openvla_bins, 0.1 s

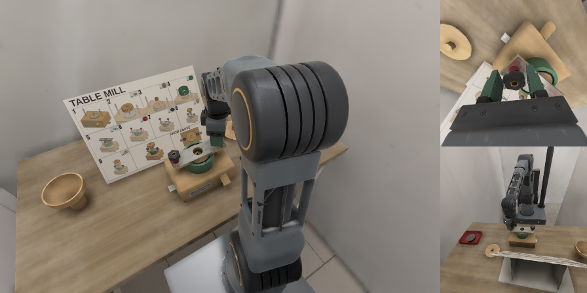R -7 -32 684, 0 65 76, -12 76 -64, 45. Base. Camera 662, 0 -65 -76

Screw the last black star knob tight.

128 128 128 128 100 94 123 128 128 128
